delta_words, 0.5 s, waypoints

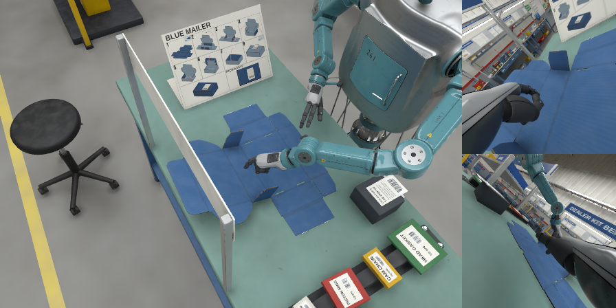R 303 1103 910, -19 88 -43, -36 -47 -81, 17, tips 59 96 83, 27 133 108, 4 124 122. L 116 1085 655, -9 100 1, 98 9 -16, 0, tips 32 -78 95, 29 -110 121, 6 -40 64. Base. Camera 1135, 0 83 56, 100 0 0

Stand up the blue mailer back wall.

R close 17t474483513i501477514m501416445 Lt500500500i500500500m500499500 B500500500
